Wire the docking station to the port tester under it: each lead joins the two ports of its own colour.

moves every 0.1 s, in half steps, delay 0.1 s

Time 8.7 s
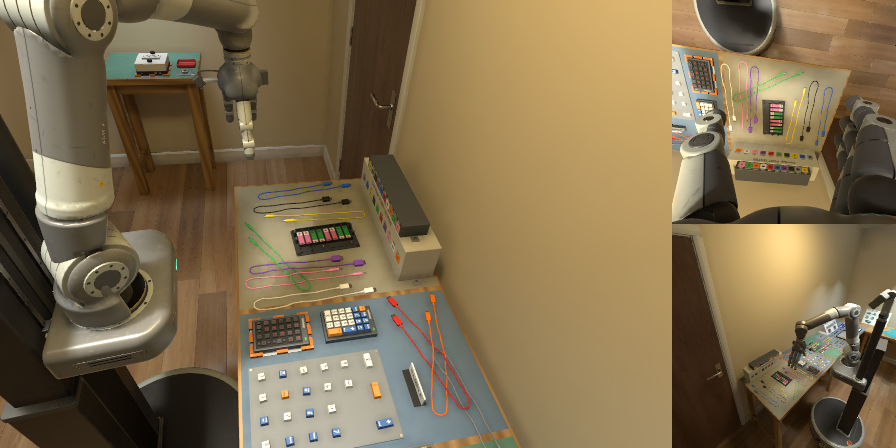C543 R452630474500600500473500596152t500408676i530590678m500590678r470590678e419538384

hold
Ri500503499r500503499
Ri500513494r500513494
Ri500520490r500520490
Ri500527483r500527483
Ri500521485r500521485
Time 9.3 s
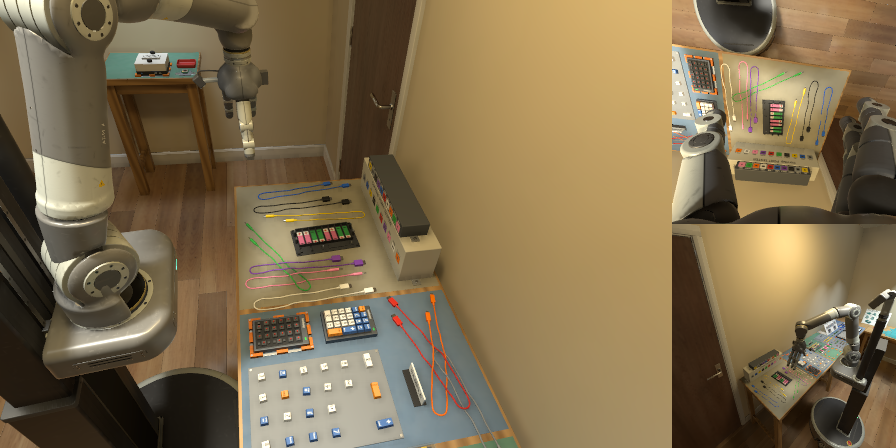C543 R452630474500600500473500596152t500408676i530606671m500590678r470606671e419538384

Ri500513489r500513489
Ri500507494r500507494
hold
Rt500501500m500499500
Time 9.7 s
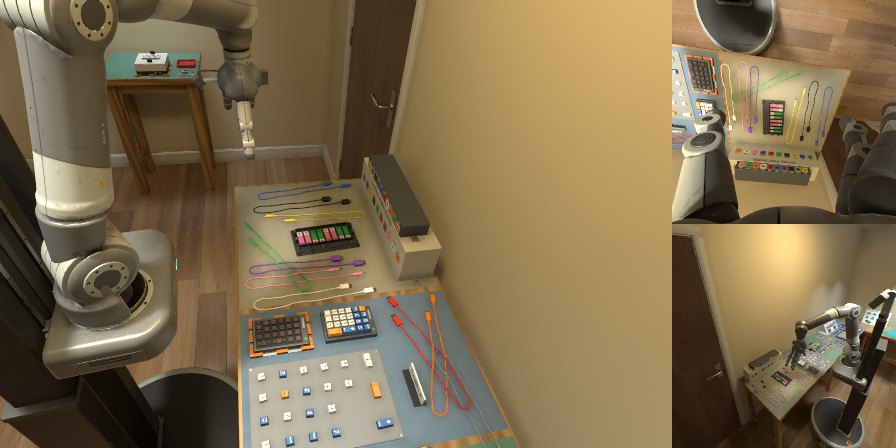C543 R452630474500600500473500596152t500407676i530624657m500590678r470624657e419538384

R500514500t500509500m500491500
R500536500t500512500m500488500
R500552500t500511499m500489499
R500560500t500509499m500490499
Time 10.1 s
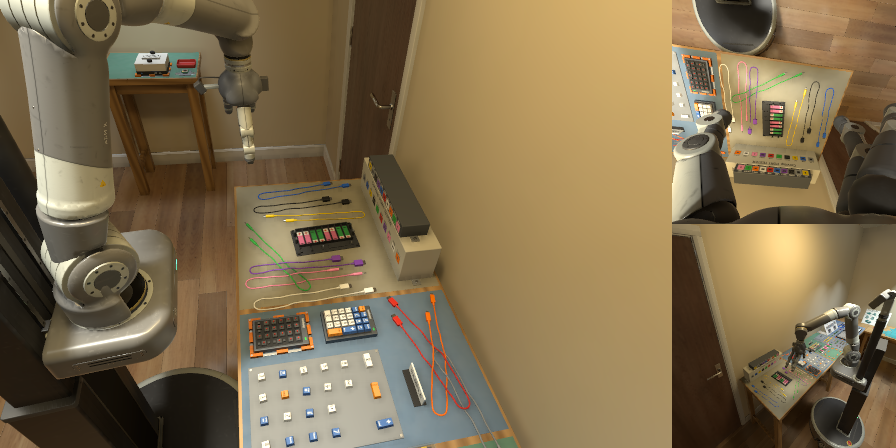C543 R452636474500600500472500596139t500417677i530625657m500579679r470625657e420538385

R500562500t500507500m500489500
R500562500t500507500m500488500
R500558500t500507500m500488500
R501550498t500507500m500488500
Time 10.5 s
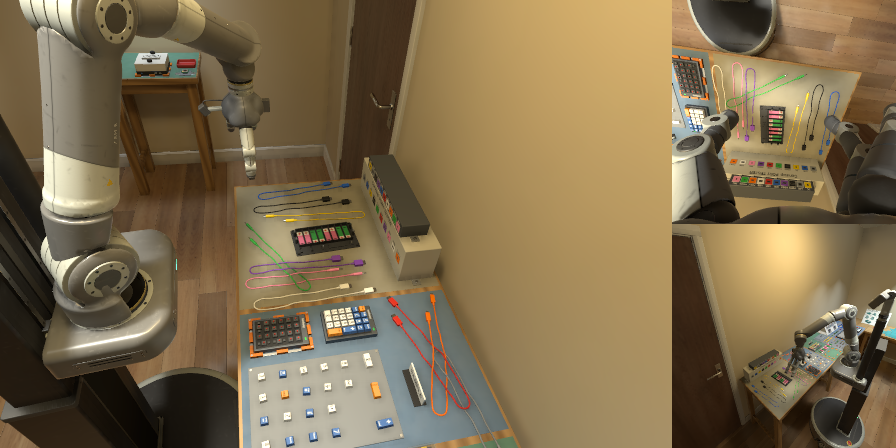C543 R452650474500600500473500596116t500426676i530625657m500565678r470625657e424540388

R499532497t500508500m500488500
R498512499t500508499m500488500
Rt500509500m500488497
Rt500509500m500488491
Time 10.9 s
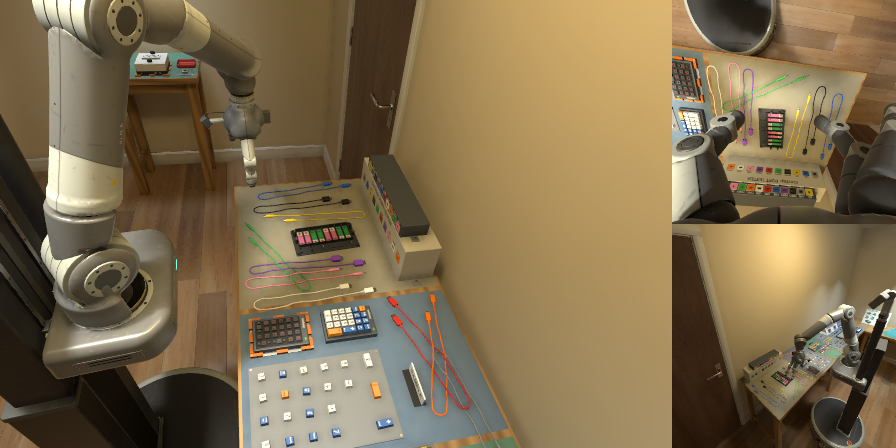C543 R452655474500600500473500596092t500435676i530625657m500551678r470625657e426541391

Rt500510500m500487485
Rt500510500m500488486
Rt500510500m500489491
R500496500t500510495m500490496
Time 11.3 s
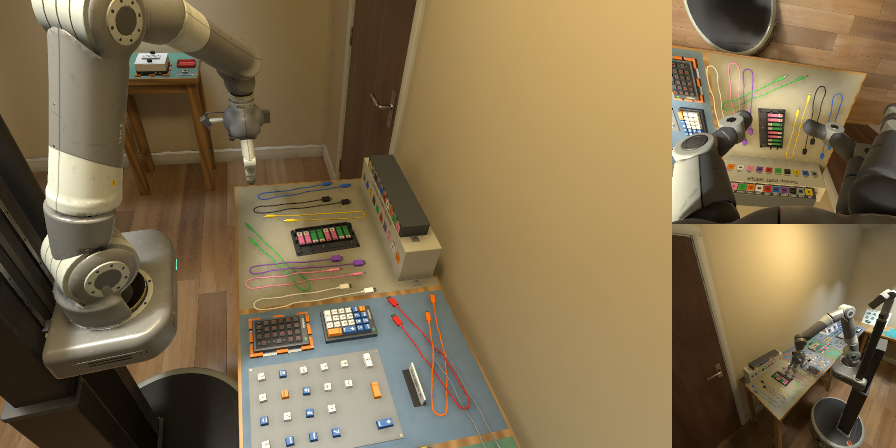C543 R452655474500600500473500596064t500445676i530625657m500533662r470625657e426541390

R500486500t500512489m500490499e500486500
R500470500t500512485m500488500e500470500
R500458500t500513486m500489500e500460500
R500450500t500510491m500495500e497458498
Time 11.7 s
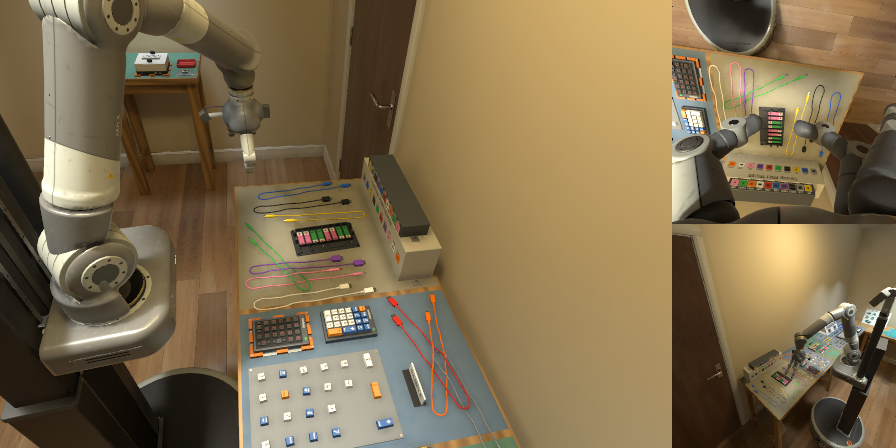C543 R452651474500600500473500596036t500461664i530625657m500520660r470625657e425537390

R500450500t500507496m500496500e498458496
R500458500t500505500m500498500e500460500
R501462498t500505501e500460500
R500462500t500509501e500460500
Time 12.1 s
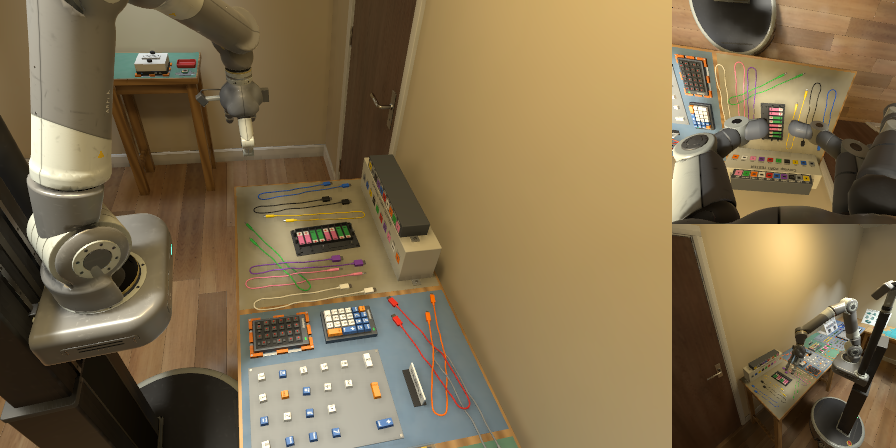C543 R452640474500600500473500596022t500470658i530625657m500515660r470625657e425528390

R500460500t500503500m500499500e500460500
R500462500t500506498i500497503m500492496r500497503e502460501
R500470500t500503500i500500501m500501500r500500501e503462502
R500484500t500505500m500502501e504472505
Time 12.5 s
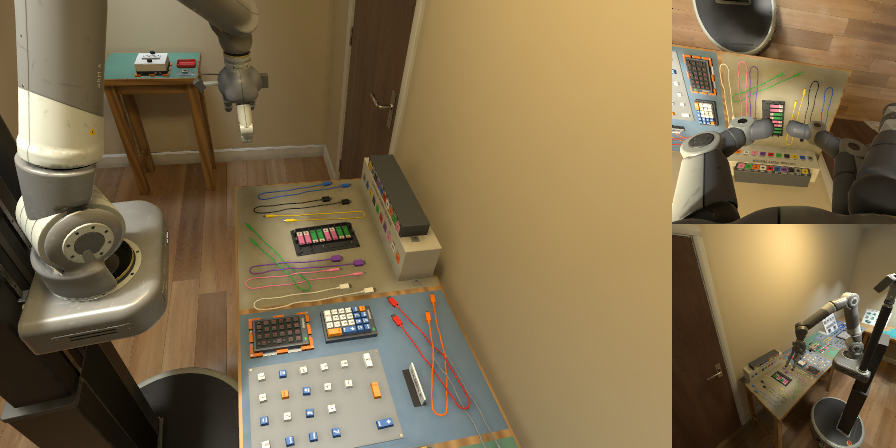C543 R452632474500600500473500596011t500477657i530624658m500511658r470624658e425519390

Rt500505501
Rt500503498m500496498
Rt500509495i500497503m500485492r500497503
Rt500502500i500501499m500501500r500501499
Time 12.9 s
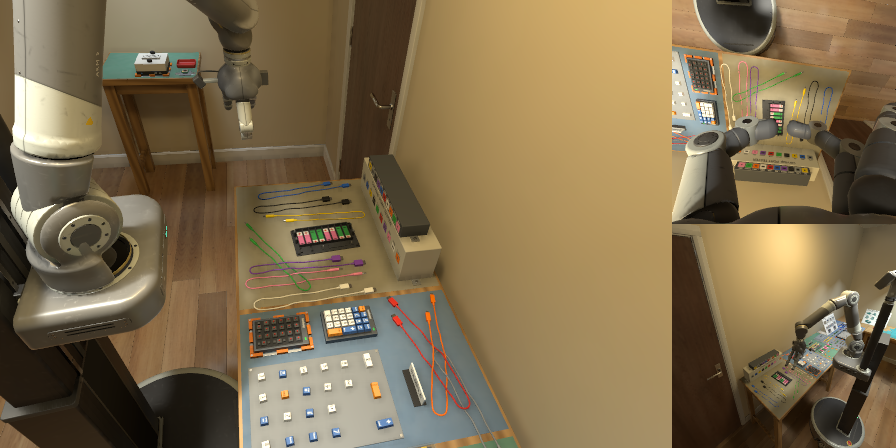C543 R452631474500600500473500596007t500481657i530624658m500512659r470624658e426516391

Rm500506503
B500500502
B500500509
B500500518
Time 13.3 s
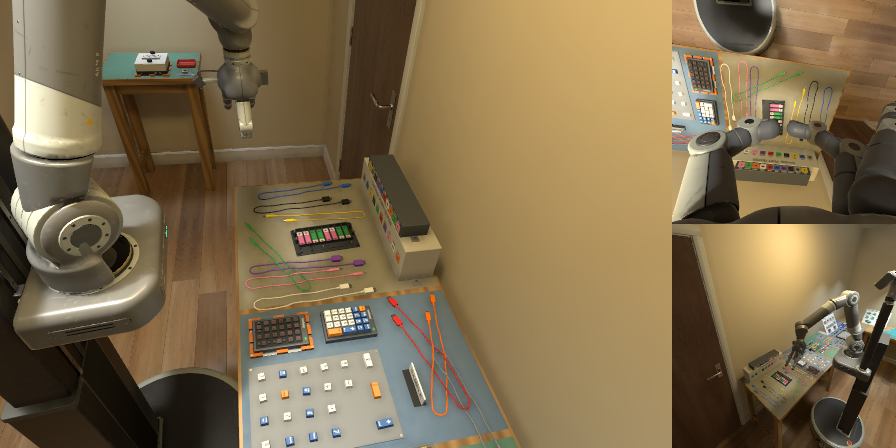C543 R452630474500600500472500596007t500483657i530624657m500514660r470624657e425516391

B500500526
B500500534
R498498499 B500500542
B500500549
